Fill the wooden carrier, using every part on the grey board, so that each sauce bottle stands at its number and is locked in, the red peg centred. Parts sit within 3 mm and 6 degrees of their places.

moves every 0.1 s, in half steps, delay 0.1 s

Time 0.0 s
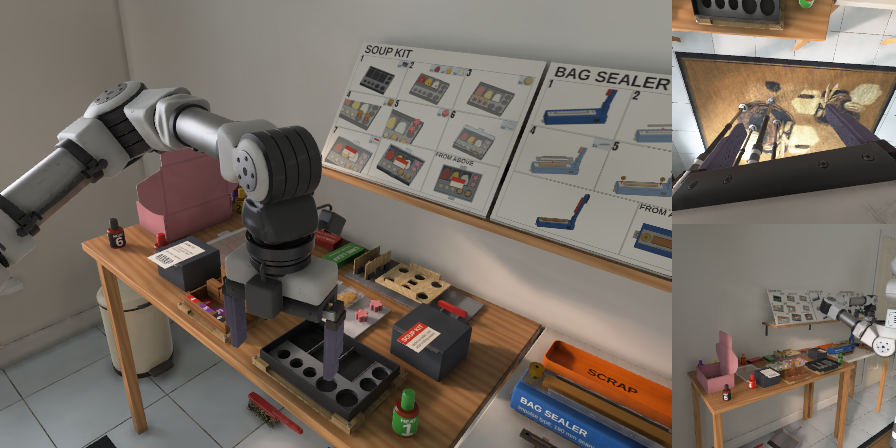C526 R490596355499600501591501459110e429544420

hold
R505508522502502498500e498520512
R514518554506504496500e493544526
R522528583510504496500e481542531
R525534599512504494500
R525534603514504492500
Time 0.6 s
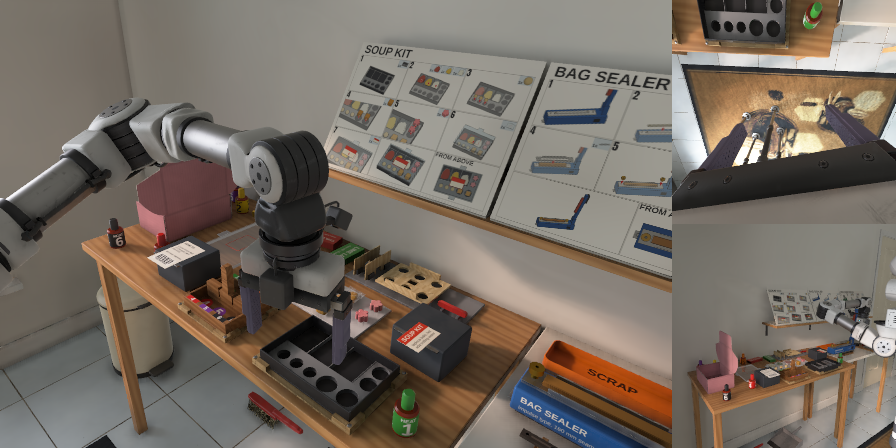C526 R494602371503600507590501456110e425552426

R525534605514506492460
R527536605514506492460
R527536605512506492460
R527534605512506492460
R527534605514504492460
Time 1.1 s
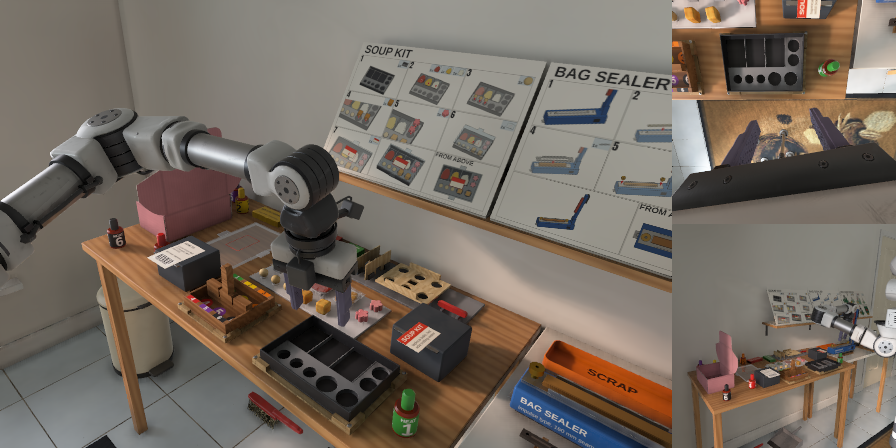C526 R501611400510598518587500451070e416557432

R527534603514504492460
R527532603512506492463
R527532603512506490500
R527534605514506490500
R527534605514506490500
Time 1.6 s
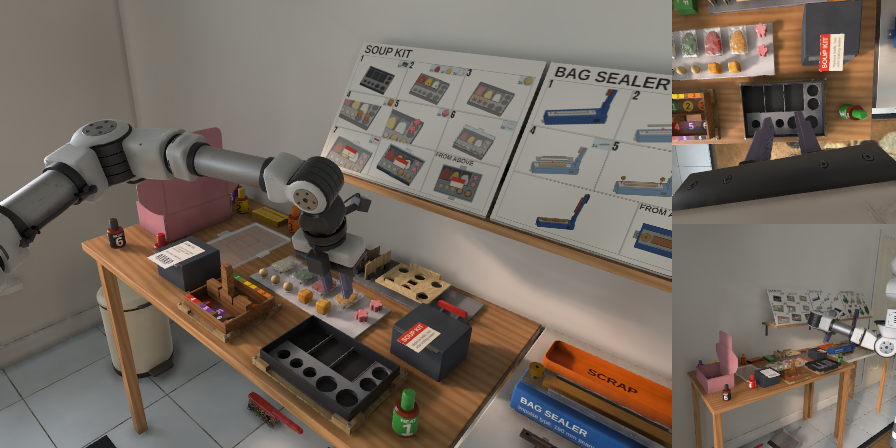C526 R508621428518594529585501447024e411562435

R529532603512504490500
R527532603512504490500
R527532603512506490500
R529532603512506490500
R529532605512506490500
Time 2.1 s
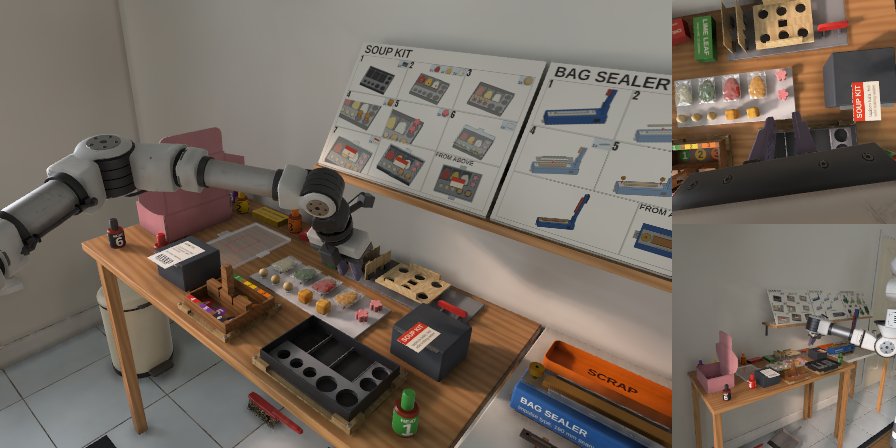C526 R515630456526589538582500443023e410570437

R529530603512506490500
R529530603512504490500
R529530603512504488500e520544499
R529528603512506488500
R529528603512506488500
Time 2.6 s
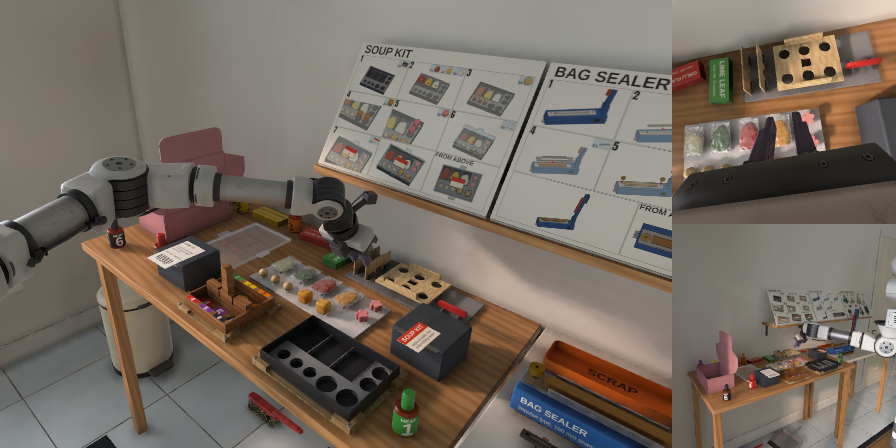C526 R522638484535582546579500438023e414580436

R529528603512506488500
R527530593510504490500
R524530577508504492500
R517522548506502494500
R509510520
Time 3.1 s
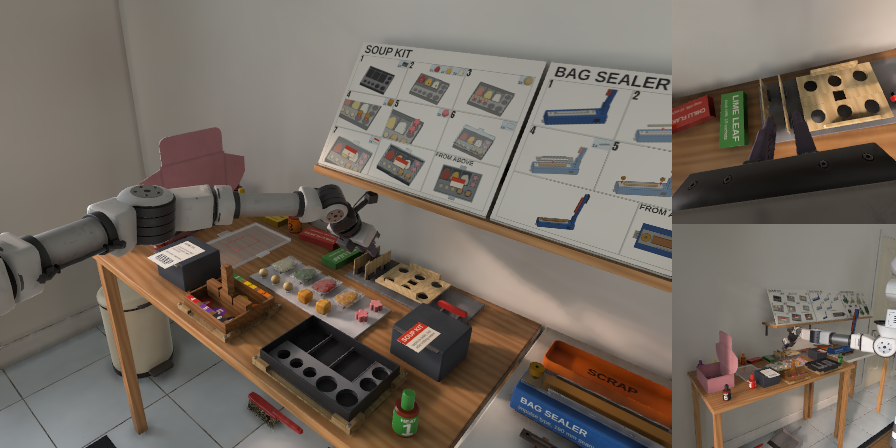C526 R528646507542575551576501435023e425589432

hold
R502498498500500498500
hold
R500500500
R500512498
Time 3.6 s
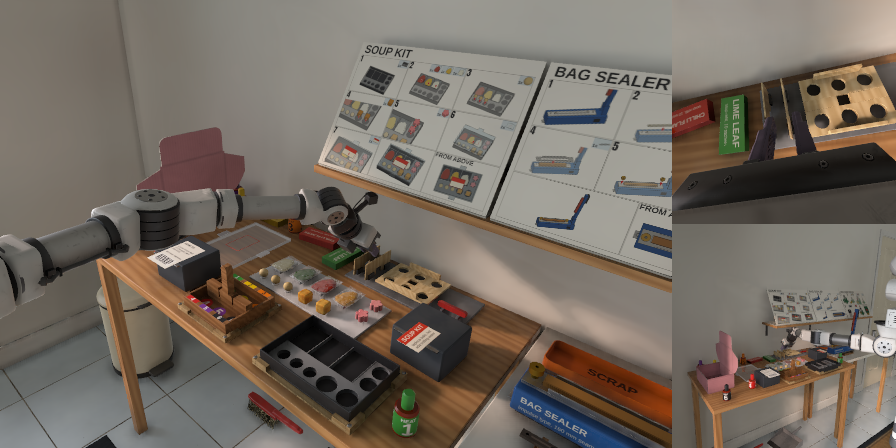C526 R528646507544574551576500435023e426590431

R502528494500502500500
R502538494
R500540498
R500534498
R500524498
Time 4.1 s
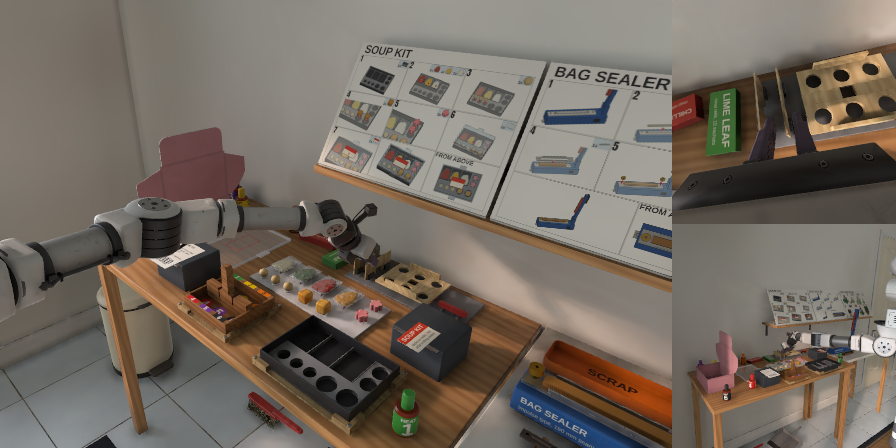C526 R528655506544574550575500434023e427594430

R500512500
hold
hold
R500500500500500500476
hold
hold
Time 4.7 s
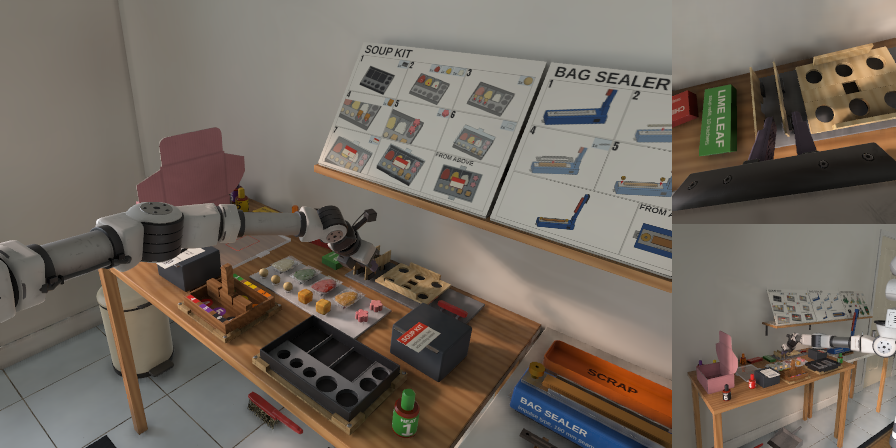C526 R528657506544574550575500434020e427595430

hold
hold
hold
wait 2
R500478500
R496458496
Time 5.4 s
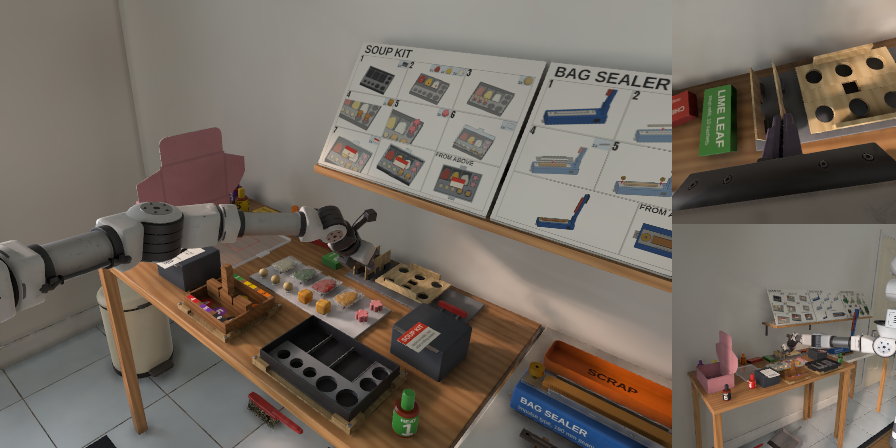C526 R528655506544574550575500434002e426594430

R473448479
R445450460
R425456448
R420466442500502500500e389466531
R416474442e391478521
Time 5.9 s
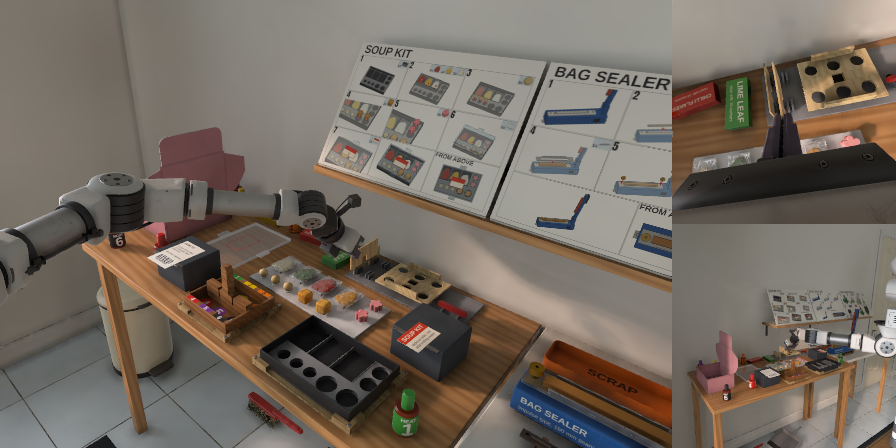C526 R514643495544574551575500434002e403584439

R412482441
R410490445
R407500447
R405506451
R405510451500500502500
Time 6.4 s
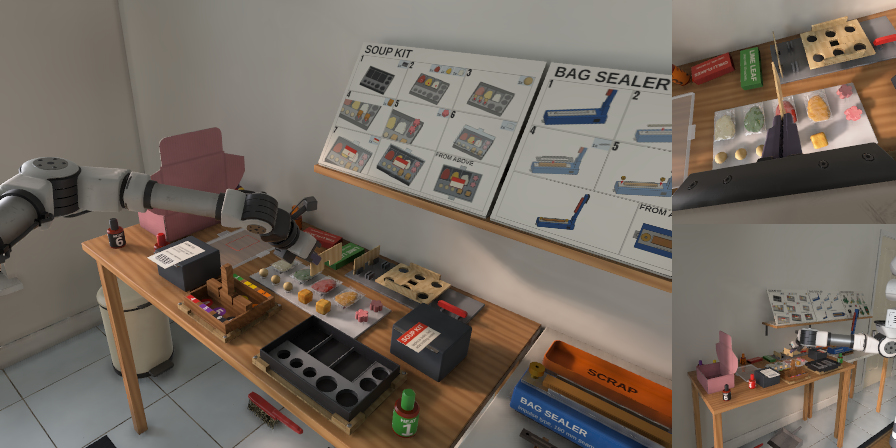C526 R490640481545573551575500434002e375579440

R405508453
R403504455
R403502457
R401500457
R401496457
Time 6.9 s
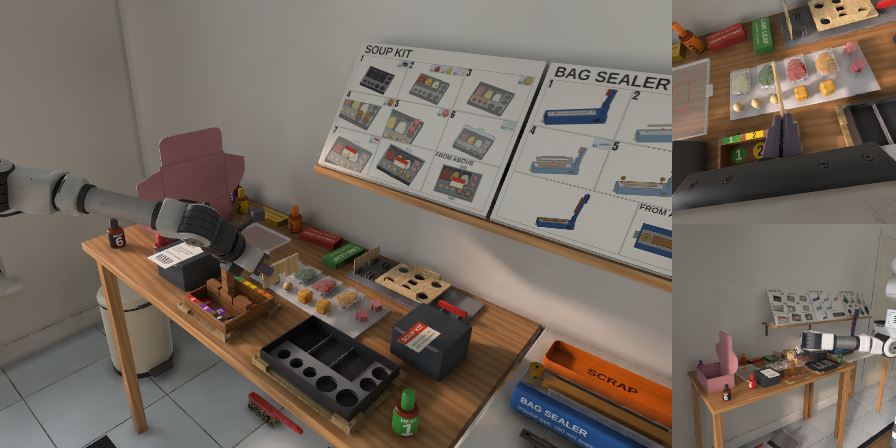C526 R464641469545573551575500434002e350577433

R403496459e405490449
R417506466498500502500e423496454
R437518474e443506462
R464516485
hold
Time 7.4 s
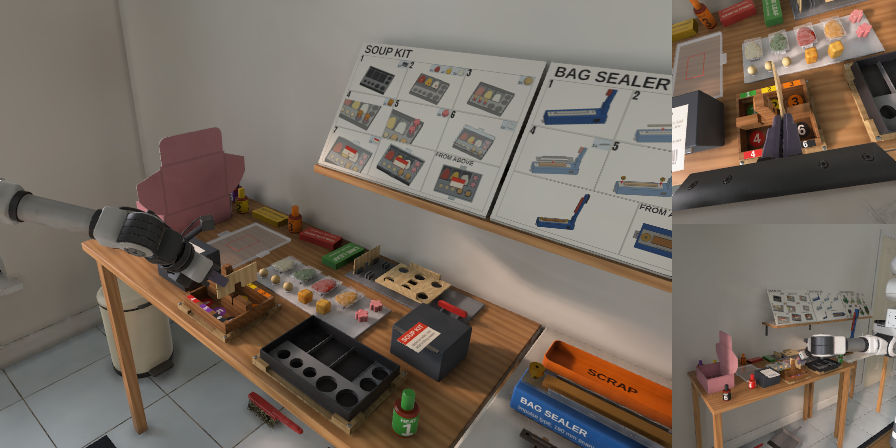C526 R445643460544574550575500434002e332576422

R498500500
hold
R500502500
R500508498
R500516496
R500526498
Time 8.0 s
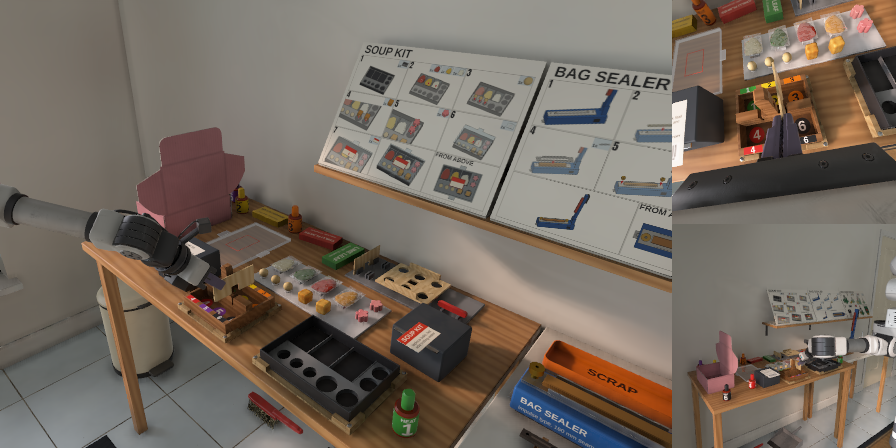C526 R445644460544574550575500434002e332578422

R500536500
R500540500
R500540500
R500530500
R498520500
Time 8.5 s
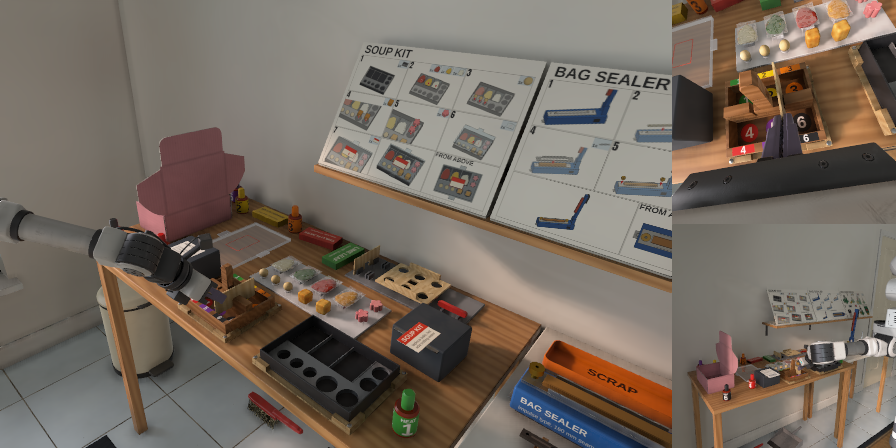C526 R445653460544574550575500434002e332585423

R498510500
hold
hold
R500500500500498500511
hold
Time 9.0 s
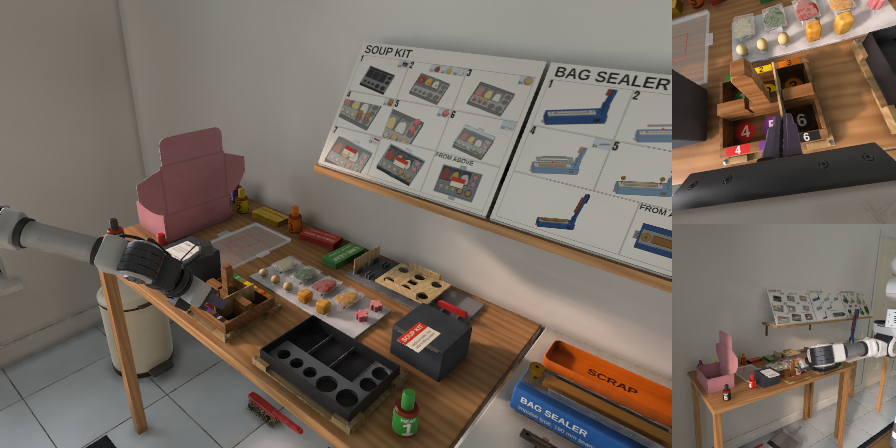C526 R445655460544574551576500435002e332586422

R500500500500500500500
hold
hold
hold
R500472500
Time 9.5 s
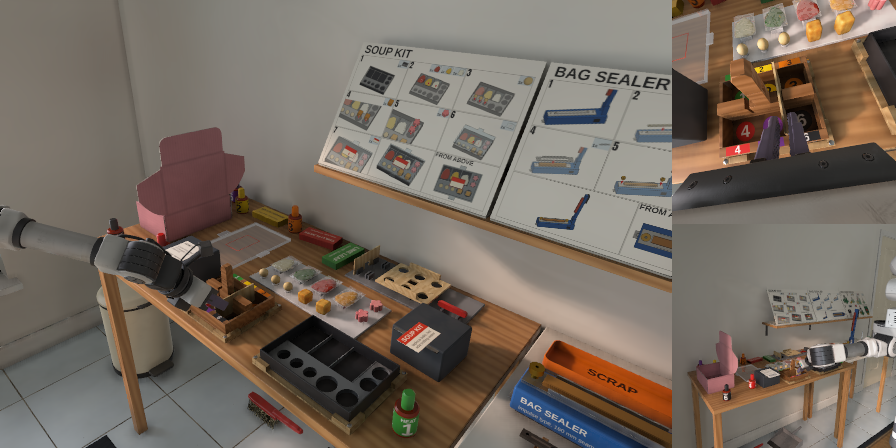C526 R445655460544574551576500435013e332586422

R506444500
R530430503
R560434510
R581452524
R589474539500500498511
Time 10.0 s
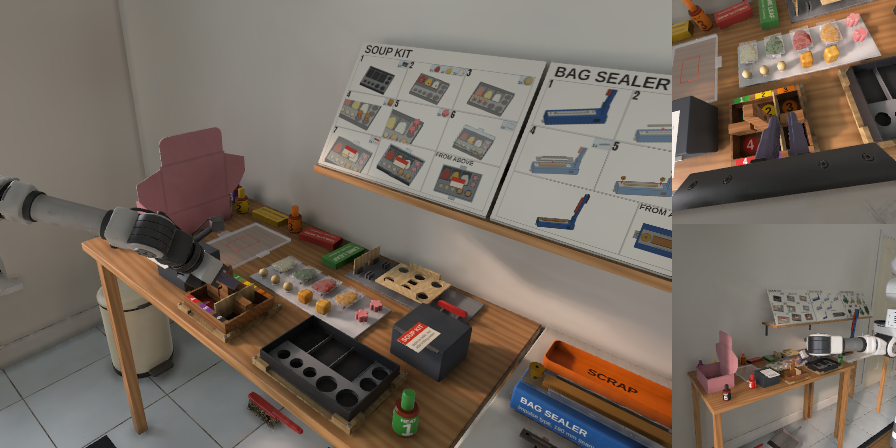C526 R455640463544574551576500435013e342575429

R591492549500500500500
R588502555e585510536
R586506558e583514530
R584510562498502500500e583514524
R584510562e587514520
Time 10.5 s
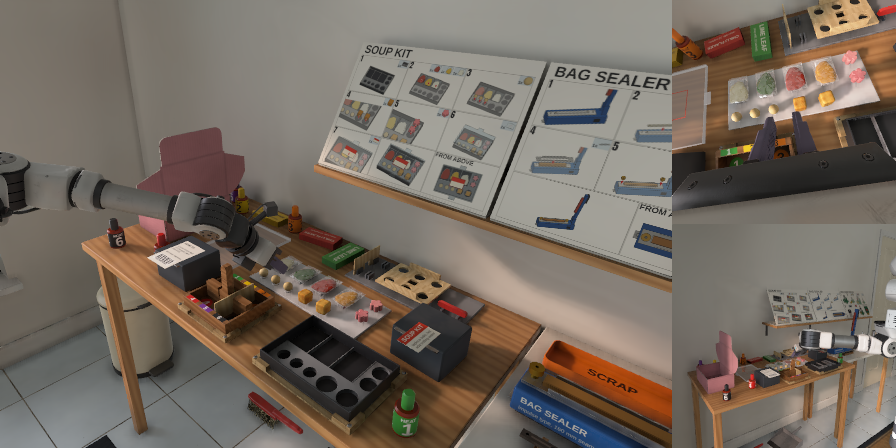C526 R479640478544575550575500434024e366577438

R582512564500500500500e590522517
R582510566
R580514566
R580516566502500498500
R580514566
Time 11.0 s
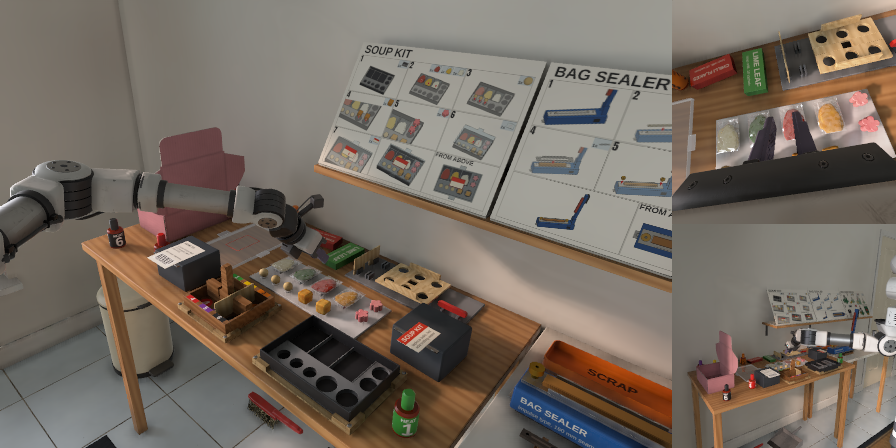C526 R502644495543575549575500434024e391582441

R578514566
R576516566502500498500
R566520560
R553524548
R529516527
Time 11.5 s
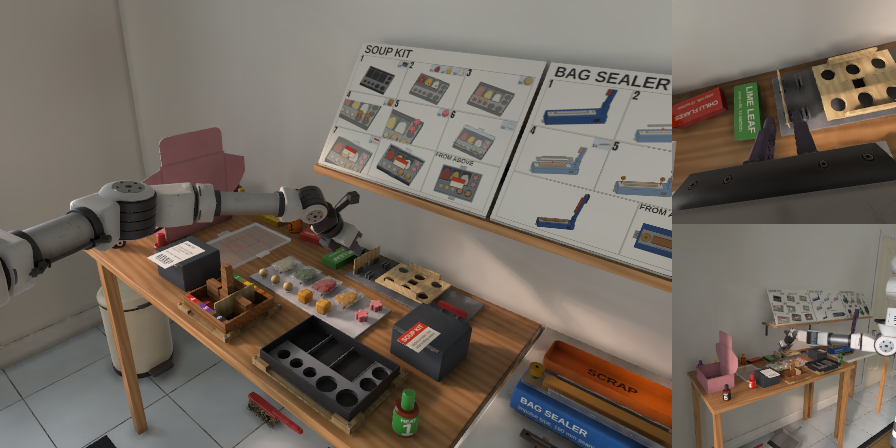C526 R521648511544575549575500434024e419590434

hold
hold
hold
hold
hold
R498512502
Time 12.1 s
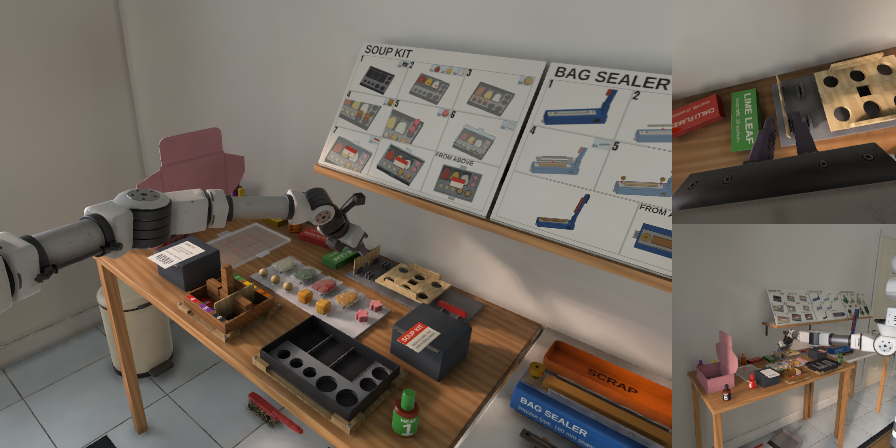C526 R522649512544575550575500434024e421590433

R500524502
R502530500500498500500
R502526498
R500520500
R498516502
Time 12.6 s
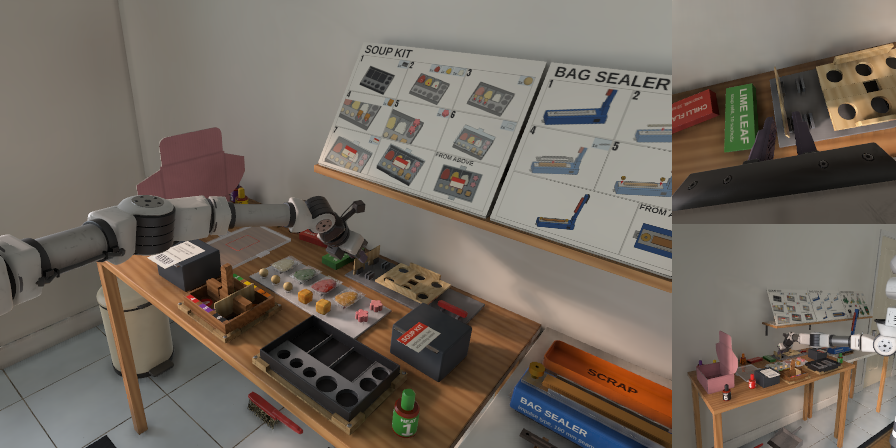C526 R522655512544574550576500434024e423594432

R500510500
hold
R500500500
R498500500500500500476
hold
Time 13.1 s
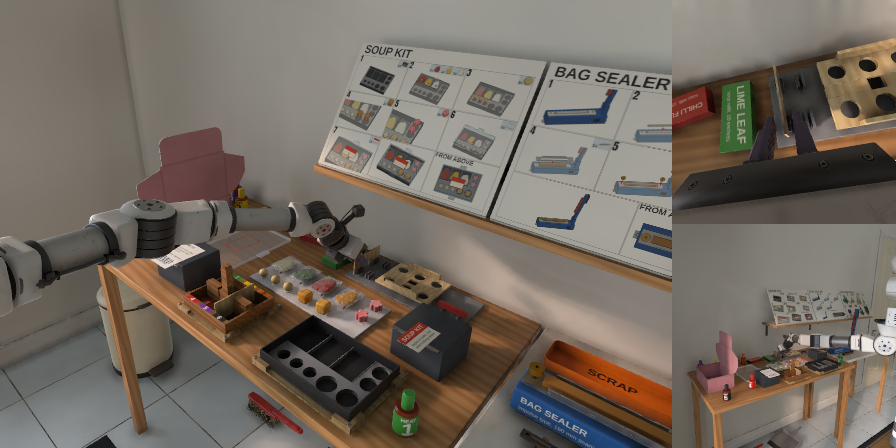C526 R522657512544574550575500434024e423594432

hold
hold
hold
hold
hold
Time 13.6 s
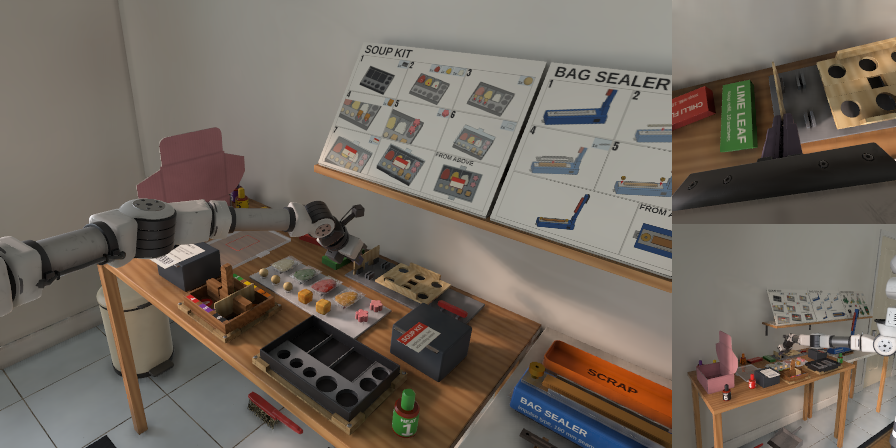C526 R522657512544574550575500434002e423594432

hold
R500478500
R496456500
R468444491
R438444482502500498500
R417446480
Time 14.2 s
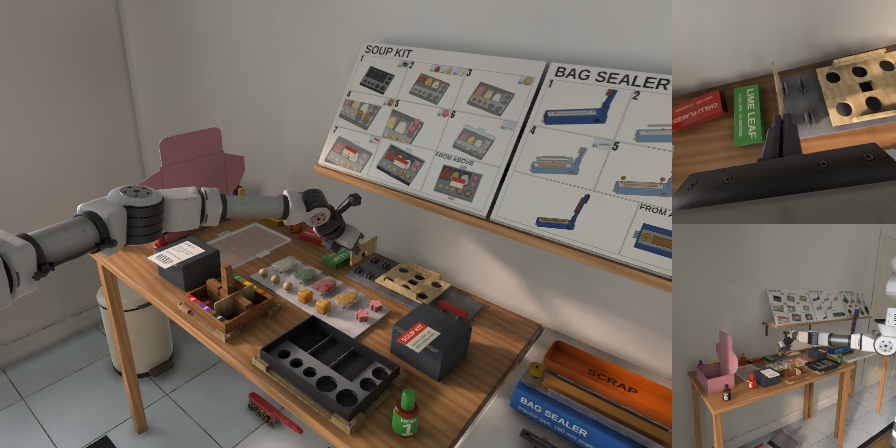C526 R515646510544574551576500435002e411587437

R411454475
R409464473500502500500
R407472471
R405480471500500500500
R405490467e396488493
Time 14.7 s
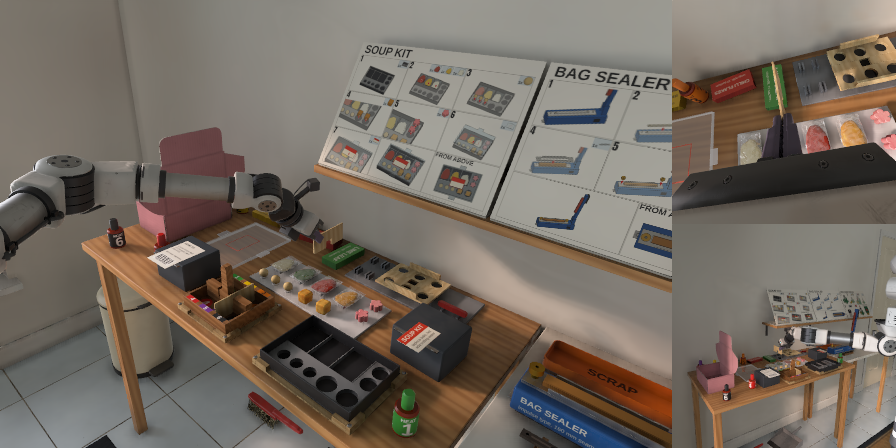C526 R490637503545573552576500434002e381578440

R403498465
R403504465
R403510465
R405512465
R405514461
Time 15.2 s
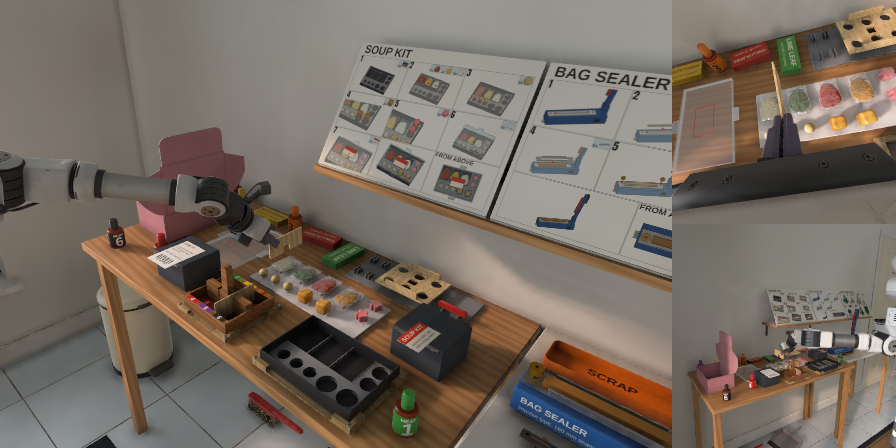C526 R465637493545573552576500435002e354576435

R407514459500500502500
R409512455
R413510448498500502500
R426506434
R442502426498500502500e437502452
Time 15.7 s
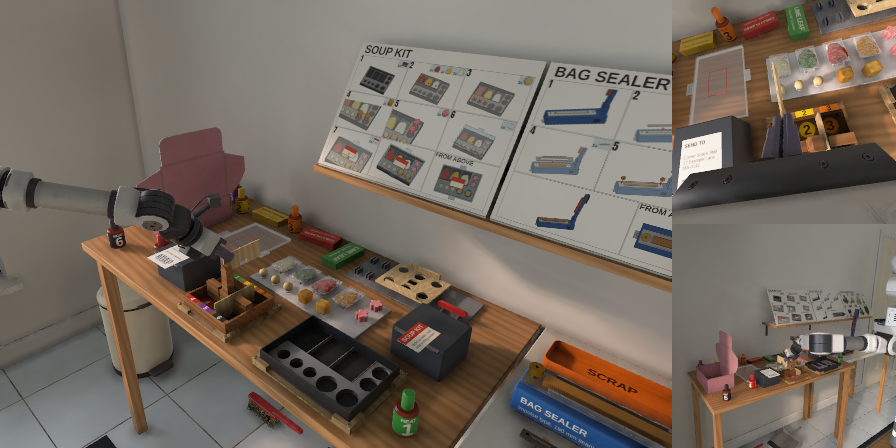C526 R441640479544573551576500435002e332574422

R462512433e457510465
R477522447e475518477
R491518470
hold
hold
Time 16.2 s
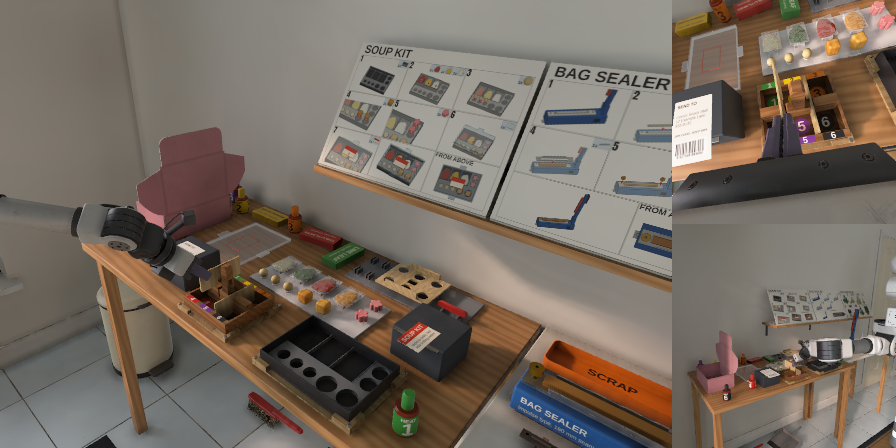C526 R435643468544574551576500435002e325577416

hold
R500508500
R498520500
R498530500
R500536500
R500540500
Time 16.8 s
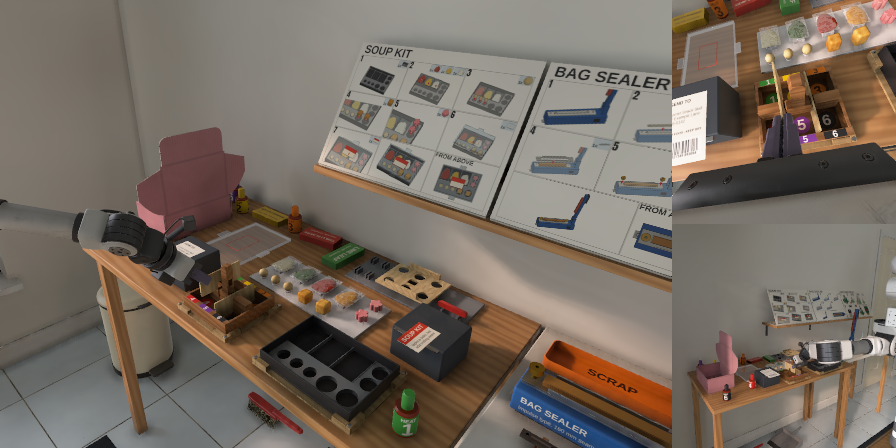C526 R435648468544574551576500435002e325581416

R500540500
R500530502
R500520500
R498510500
hold
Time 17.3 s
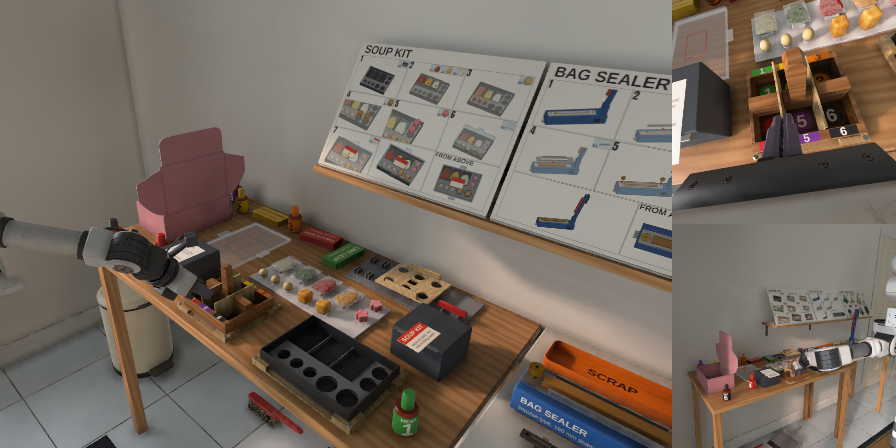C526 R435656468544574551576500434002e325587416

hold
hold
R500500500500500500511
hold
hold
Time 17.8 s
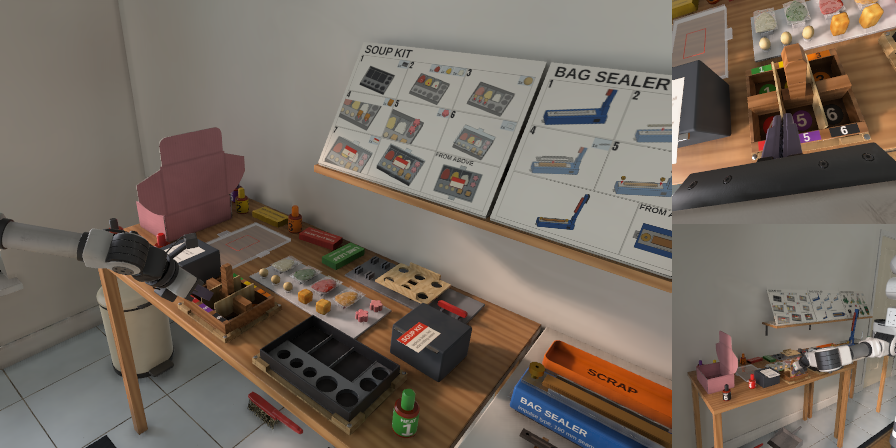C526 R435656468544574551575500434002e325587416

hold
hold
hold
hold
hold
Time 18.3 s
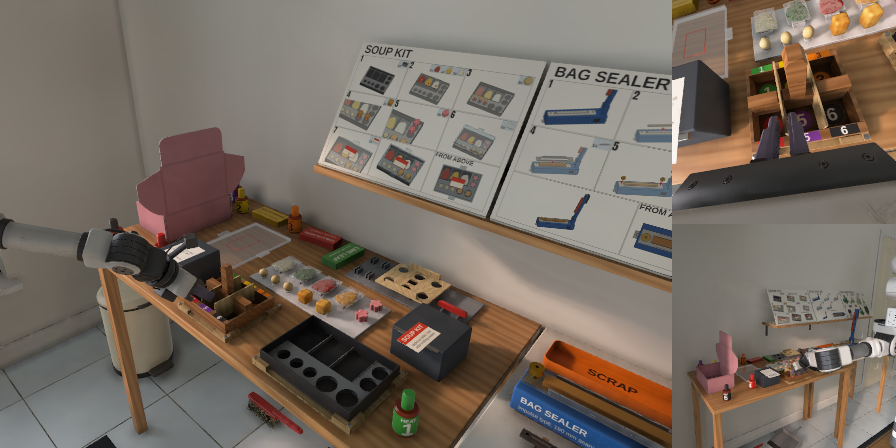C526 R435656468544574551576500434013e325587416

R500472500
R498444502498498502500
R488432510496486504500
R477434521494474504500e504458502
R465446535492468504500e508464502
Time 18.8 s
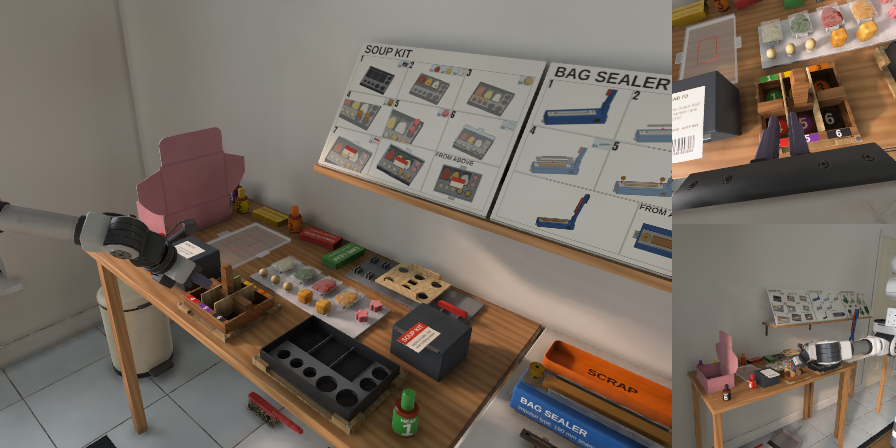C526 R433644469539576552580500440013e325577417

R459462547490466506529e512464506
R452478555488468508500
R448488565486468508500
R444498570484468506500
R442502574484470506500
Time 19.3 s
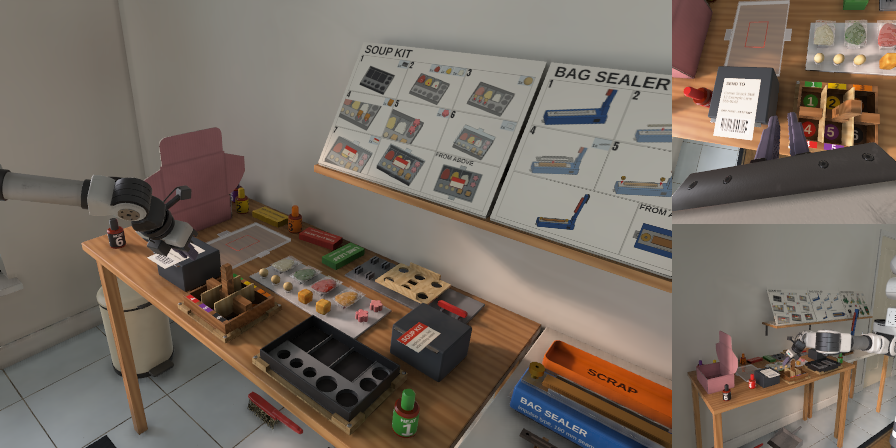C526 R421637484518583552594500467025e329569419

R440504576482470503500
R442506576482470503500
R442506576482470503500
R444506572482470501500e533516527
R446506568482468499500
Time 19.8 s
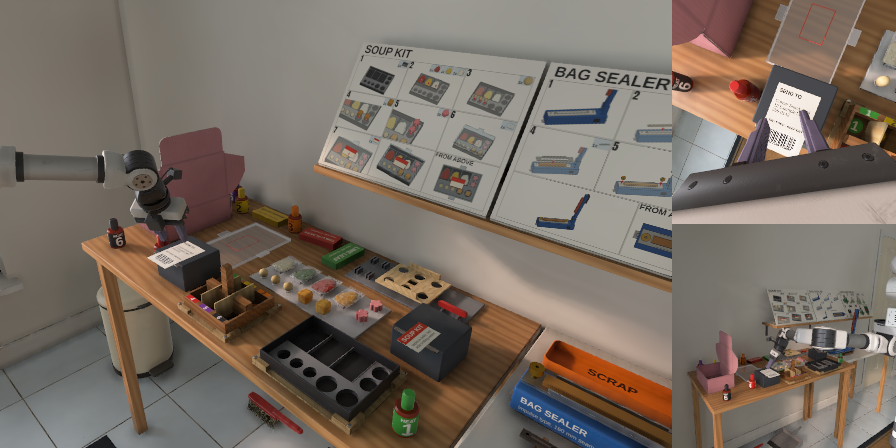C526 R405638504502592540600500495042e336570424

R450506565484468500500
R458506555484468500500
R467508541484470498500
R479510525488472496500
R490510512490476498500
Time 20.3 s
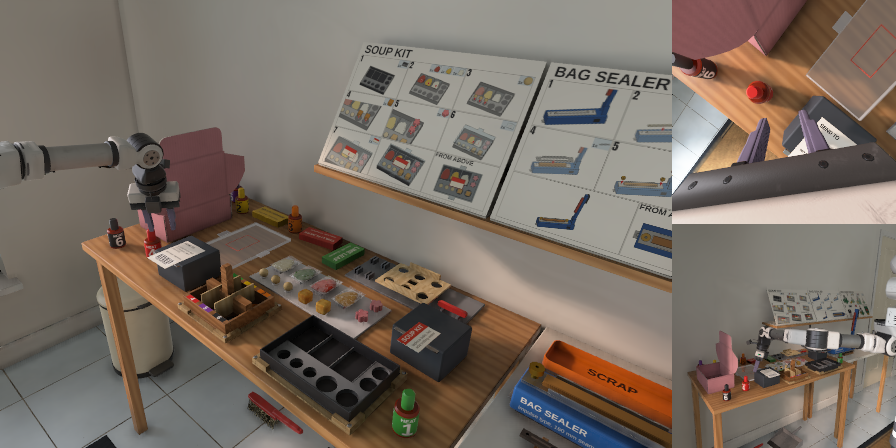C526 R393640518494597524597500524042e346573431

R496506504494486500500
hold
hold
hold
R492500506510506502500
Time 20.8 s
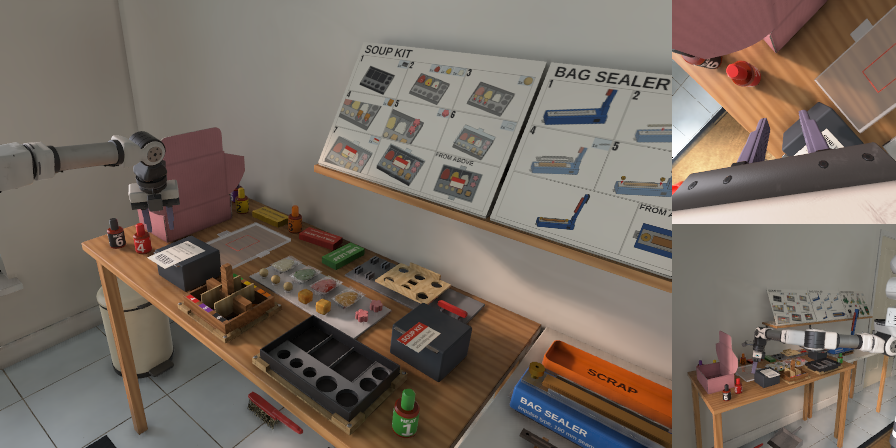C526 R392641519493598520595500533042e348574432

R482500511520512505500
R474500513526516507500
R472500515528520507500
R470500515530520507500
R466500513532520505500
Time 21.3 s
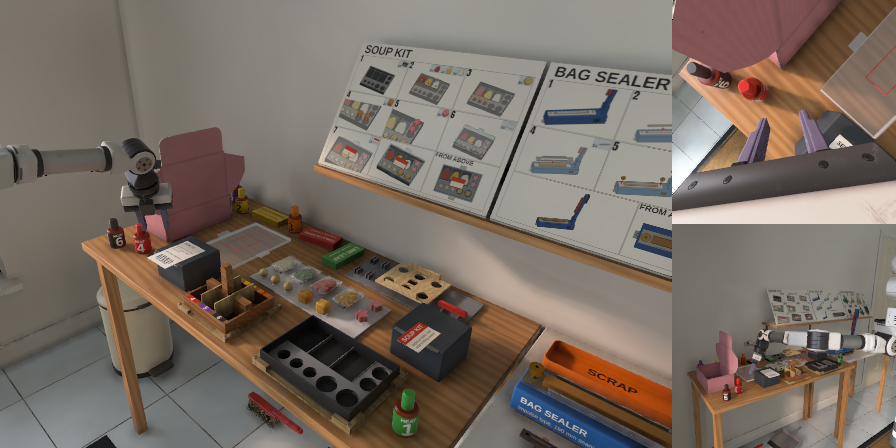C526 R387642523492591540598500519042e338573426

R462500511532520505500
R460500511530522503500
R460496511530522501500
R460496513530522501500
R466498513530522499500
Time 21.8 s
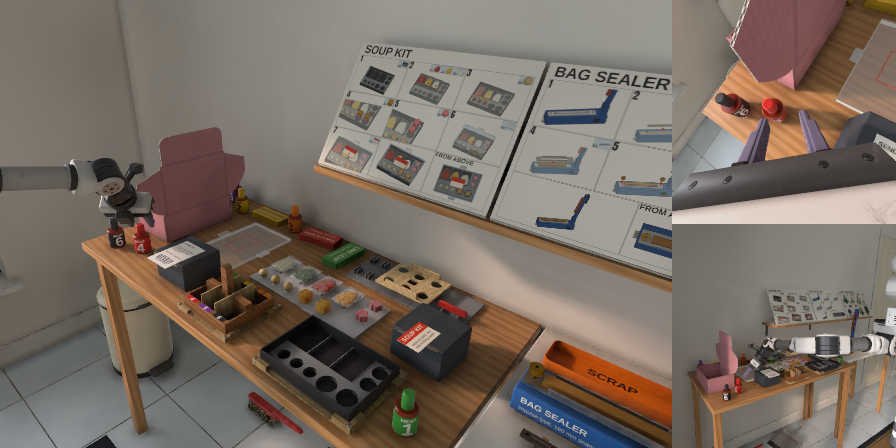C526 R376641526501576565600500499042e323575415

R474500511530522497500
R486502510528520497500
R494506506524516497500
hold
R500500500504502498500
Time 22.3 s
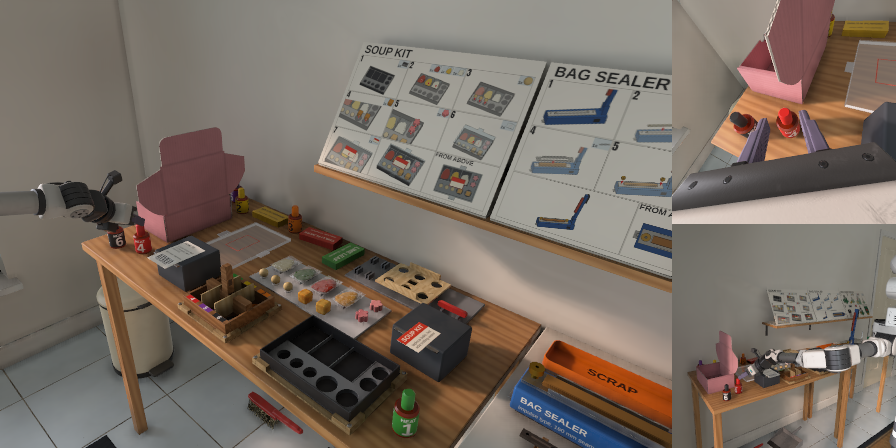C526 R372642528515558580598500482042e316585407

hold
hold
R502514512
R503528524
R505536532
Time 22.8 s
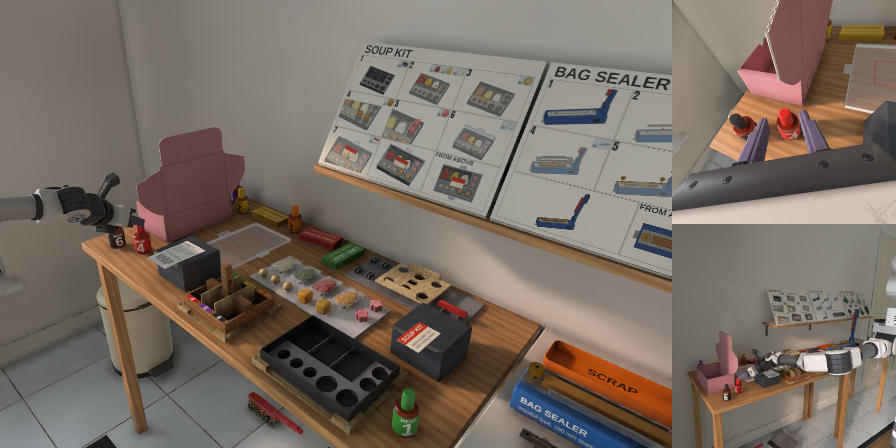C526 R372644530516557580598499481042e318587409

R507536532
R505526524
R502514516
R502506508
hold
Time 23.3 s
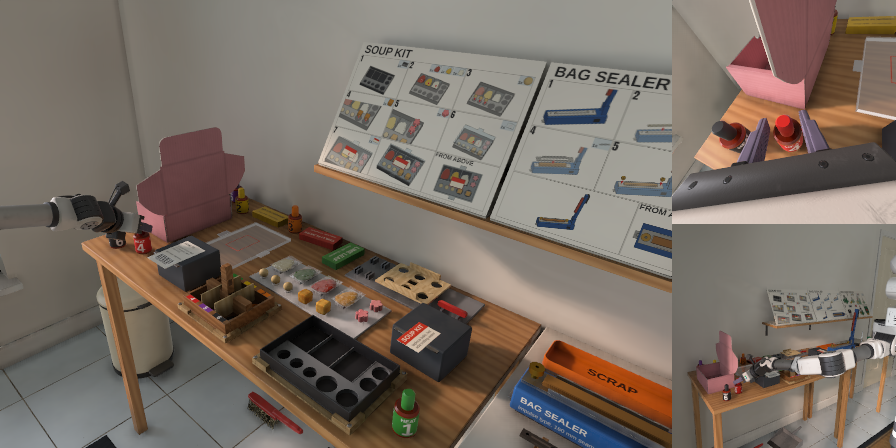C526 R373650536516558580598500481042e322590413

hold
R500498500500500500460
R498498500500500500460
R500500500500500500460
R500500500500500500465
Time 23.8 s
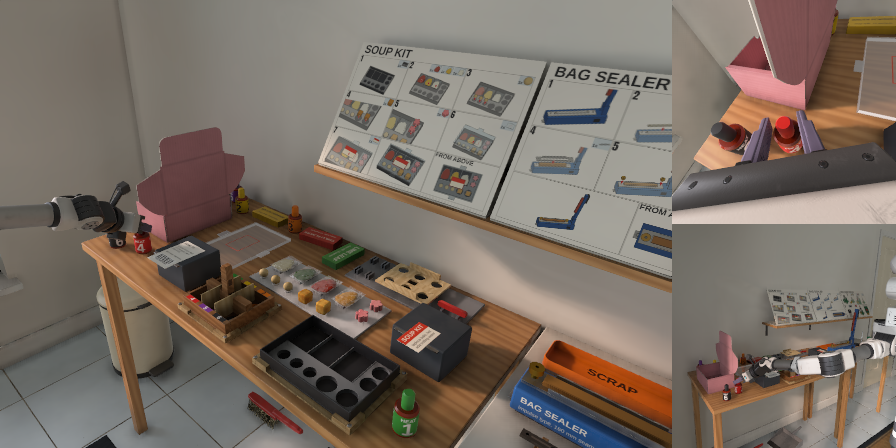C526 R373650536516558580598500481021e322590413

hold
hold
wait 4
R497486478
R495468456500502500500
R504448444500508500500
